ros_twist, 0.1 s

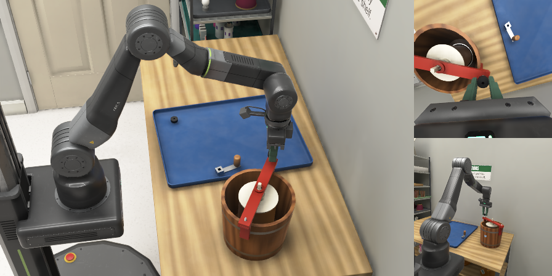R 614 -73 1046, 0 0 -100, 22 98 0, 26. Base. Camera 255 -1119 2204, 11 69 -71, 99 -15 1

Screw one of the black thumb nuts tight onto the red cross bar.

twist: {linear: {x: 0.001, y: 0.001, z: -0.033}, angular: {x: 0.00, y: 0.00, z: 0.00}}
gripper: {position: 0.000}
cmd_vel: {linear: {x: 0.000, y: 0.000}, angular: {z: 0.00}}
